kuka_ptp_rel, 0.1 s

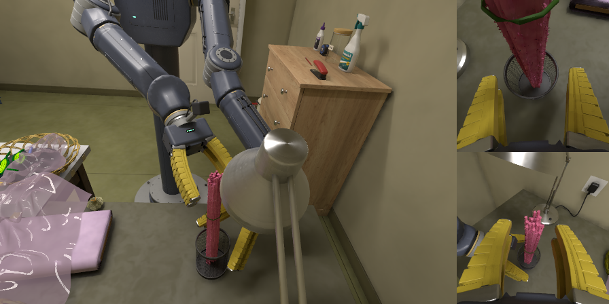R joints 82 -23 -122 32 49 -19 -102, 817 329 257, 71 53 -45, 60 -80 -1, 72. L joints 67 5 102 30 -11 -87 -83, 814 339 68, 46 -57 -68, -78 -62 0, 108. Camera 1135 347 588, -81 0 -59, -5 100 7

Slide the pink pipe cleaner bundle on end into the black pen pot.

R: PTP_REL {A1 0.01, A2 0.02, A3 0.02, A4 0.04, A5 -0.05, A6 -0.02, A7 0.04}
R: GRIP(72.5)
L: GRIP(109.8)
